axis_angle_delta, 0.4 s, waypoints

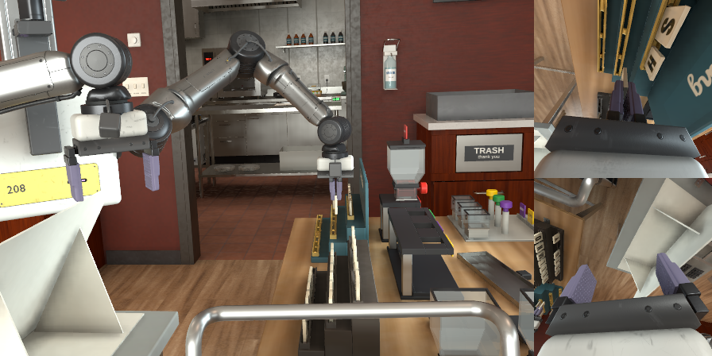R 552 45 357, 0 0 -100, 0 -100 0, 94. L 134 708 170, 0 -1 -100, 57 82 0, 5. Base. Camera 1329 -110 508, -87 45 -19, 46 88 -5

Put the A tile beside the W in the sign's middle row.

right position: 0.0 0.0 0.0
left position: -13.4 8.0 -1.7; rotation: 0.77 0.63 0.12 0.3; gripper: 0.0
base: 0.0 0.0 0.0
